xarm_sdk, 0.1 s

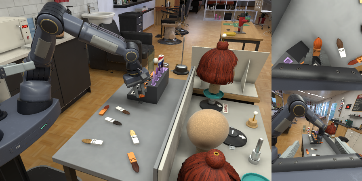R 342 -88 358, 29 95 -7, 93 -27 24, 110. L 546 325 88, 10 21 -97, -73 -65 -21, 21. Base. Camera 836 -460 559, -32 82 -48, 93 36 -2
right.set_servo_cartesian([342.2, -88.5, 357.7, 106.1, -75.5, 147.3])
right.set_gripper_position(850)
left.set_servo_cartesian([545.7, 325.3, 88.5, -167.7, 5.2, -47.3])
left.set_gripper_position(159)
base.move(0.0, 0.0, 0.0)

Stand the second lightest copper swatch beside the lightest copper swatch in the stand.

right.set_servo_cartesian([342.2, -88.5, 357.7, 106.1, -75.4, 147.2])
left.set_servo_cartesian([523.2, 341.9, 103.3, -166.6, -2.5, -42.8])
left.set_gripper_position(3)
base.move(0.0, 0.2, 0.0)
